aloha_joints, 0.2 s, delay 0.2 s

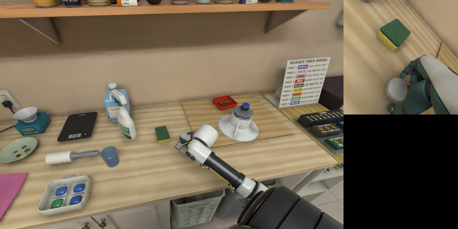R joints -10 38 117 20 -69 29, 409 -381 915, 0 0 -100, 98 -18 0, 39, tips 15 10 125, 15 84 125, 6 44 74, -10 40 66, -21 39 59. Torso joints 424. Base. Head -35 40. Camera 62 -54 1537, 63 -44 -65, -57 -82 0
[-0.169, 0.659, 2.048, 0.358, -1.199, 0.499, 0.40, 0.015, 0.010, 0.125, 0.015, 0.084, 0.125, 0.006, 0.044, 0.074, -0.010, 0.040, 0.066, -0.021, 0.039, 0.059, 0.424, 0.000, 0.000, 0.000, -0.611, 0.697]

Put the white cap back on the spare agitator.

[-0.168, 0.655, 2.042, 0.356, -1.193, 0.495, 0.34, 0.015, 0.014, 0.125, 0.015, 0.079, 0.125, 0.006, 0.044, 0.074, -0.010, 0.040, 0.066, -0.021, 0.039, 0.059, 0.424, 0.000, 0.000, 0.000, -0.611, 0.697]
